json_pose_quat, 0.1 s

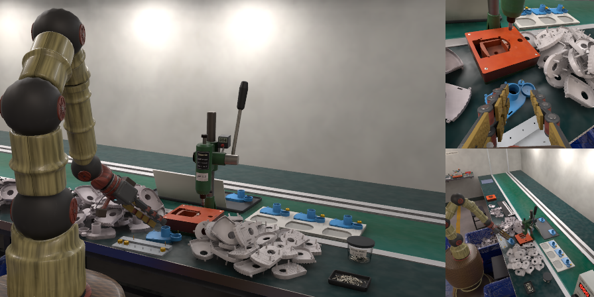R 521 44 76, 62 -42 -66, -40 -90 19, 38. Base. Camera -725 -763 596, 89 42 -20, 43 -90 3
{"arm": {"position": [0.521, 0.044, 0.076], "rotation": [0.171, 0.898, -0.149, 0.376], "gripper": 0.038}, "base": [0.000, 0.000, 0.000]}

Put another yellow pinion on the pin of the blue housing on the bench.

{"arm": {"position": [0.508, 0.043, 0.074], "rotation": [0.302, 0.893, -0.147, 0.301], "gripper": 0.017}}
